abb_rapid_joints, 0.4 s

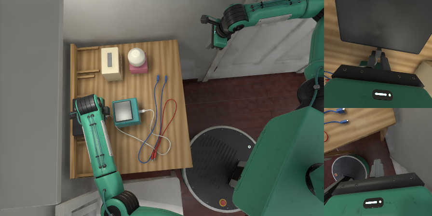R joints 44 80 -45 126 79 -80 18, 474 -381 129, 23 11 -97, 43 -90 0, 0. L joints 74 18 -76 63 72 -90 78, 733 120 43, 1 0 -100, 58 -81 0, 16. Torso joints 561. Base. Camera 415 134 977, 11 -19 -98, -87 -50 0
T_ROB_R: MoveAbsJ [44.2,79.8,-45.3,126.2,79.2,-79.7,18.0], vmax, fine, tool0;
T_ROB_R: g_MoveTo 0.0;
T_ROB_L: MoveAbsJ [73.5,18.2,-75.7,62.7,71.6,-90.2,78.1], vmax, fine, tool0;
T_ROB_L: g_MoveTo 15.9;
Set_torso [560.9];
Set_base [0.0,0.0,0.0];

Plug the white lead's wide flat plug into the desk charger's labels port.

T_ROB_R: MoveAbsJ [44.2,79.8,-45.3,126.2,79.2,-79.8,18.1], vmax, fine, tool0;
T_ROB_L: MoveAbsJ [73.9,17.4,-75.5,59.8,71.5,-89.9,76.2], vmax, fine, tool0;
T_ROB_L: g_MoveTo 7.1;
